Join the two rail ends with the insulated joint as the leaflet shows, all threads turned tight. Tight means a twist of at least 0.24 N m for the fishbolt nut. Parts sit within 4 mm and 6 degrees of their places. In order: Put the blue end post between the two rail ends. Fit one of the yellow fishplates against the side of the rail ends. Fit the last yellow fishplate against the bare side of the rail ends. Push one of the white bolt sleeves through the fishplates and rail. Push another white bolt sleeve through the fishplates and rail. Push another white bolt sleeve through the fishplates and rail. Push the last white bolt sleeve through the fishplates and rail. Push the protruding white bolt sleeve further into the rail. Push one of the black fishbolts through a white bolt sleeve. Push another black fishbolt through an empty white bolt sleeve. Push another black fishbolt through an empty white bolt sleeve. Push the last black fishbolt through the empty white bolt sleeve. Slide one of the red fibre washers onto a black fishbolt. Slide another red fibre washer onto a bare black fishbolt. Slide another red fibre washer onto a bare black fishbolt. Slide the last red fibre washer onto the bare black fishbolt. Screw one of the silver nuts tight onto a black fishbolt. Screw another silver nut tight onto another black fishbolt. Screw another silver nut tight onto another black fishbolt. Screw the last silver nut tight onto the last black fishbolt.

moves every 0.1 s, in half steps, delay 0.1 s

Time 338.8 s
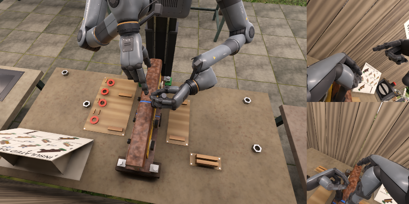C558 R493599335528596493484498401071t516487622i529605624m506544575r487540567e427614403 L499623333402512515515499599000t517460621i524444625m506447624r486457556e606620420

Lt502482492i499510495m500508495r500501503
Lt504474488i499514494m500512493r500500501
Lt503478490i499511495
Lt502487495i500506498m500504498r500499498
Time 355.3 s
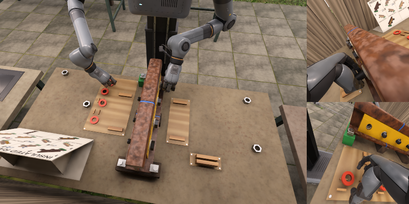C558 R429688401495598521586515451038t517509614i527583615m506544575r487540567e394603479 L515669379484599502516500599024t516474623i525434625m506435625r487458556e597625459

Lm500493500r500501505
Lt500503500m500495500r500501505
Lr500501506
L502494500r500501505
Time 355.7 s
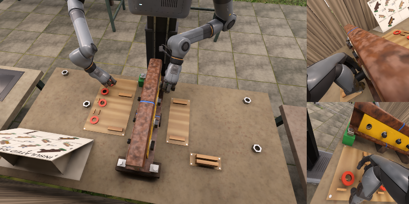C558 R429688401495598521586516451038t517509614i527583615m506544575r487540567e394603479 L515669379484599502516500599035t517479623i526428625m506428625r487459561e597625458

L502482500
L504470499r500500502
L508460500501502502500
L516464500502500509500
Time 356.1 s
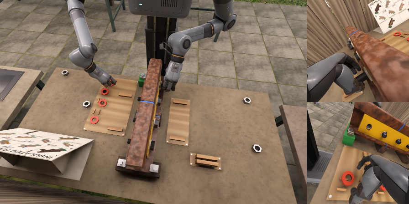C558 R429688401495598521586515451038t517509614i527583615m506544575r487540567e394603479 L516664379484599502516500599034t516479623i526428625m506428625r487460566e597625458

L529478501502500515500
L544492505504500524500
L560500507506500534500
L568504507506500541500
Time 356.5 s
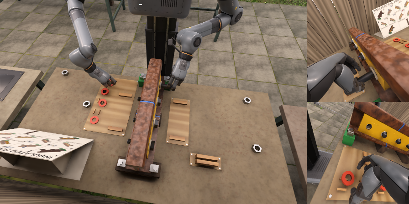C558 R429688401495598521586515451038t517509614i527583615m506544575r487540567e394603479 L522660380470595505516500599034t516479623i526428625m506428625r487460566e604619462

L572504508506500543500
L563506506505498538500
L547510504505498530500
L524520502503500519500
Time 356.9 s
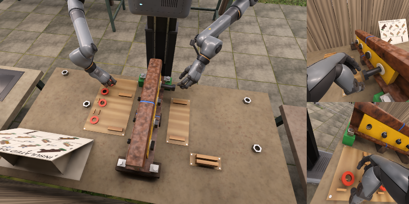C558 R429688401495598521586515451038t517509614i527583615m506544575r487540567e394603479 L536661382442581509515500599034t516479623i526428625m506428625r487460566e621595468

L508536502502500509500
L494540500
L485532502
L476518504
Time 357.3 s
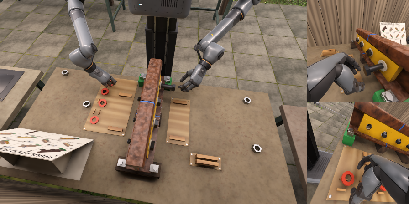C558 R429688400495598521586516451038t517509614i527583615m506544575r487540567e394603479 L536668382439579510516500599034t516479623i526428625m506428625r487460566e621597467

L466508506
L463502507
L466500506
L472500505
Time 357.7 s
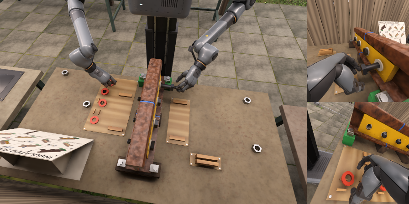C558 R429688400494598521586516451038t517509614i527583615m506544575r487540567e394603479 L530670383439579509515500599034t516479623i526429625m506428625r487460566e616603469

Li500499500
hold
hold
L489500501
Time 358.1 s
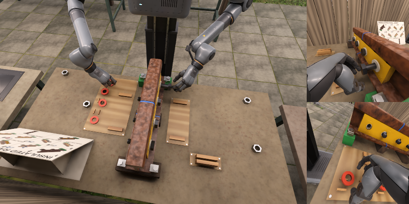C558 R429688401494598521586516451038t517509614i527583615m506544575r487540567e394603479 L528670383439579509515500599034t516479623i526428624m506428625r487460566e614606470

L479500503
L466500506
L459500508
L463500507
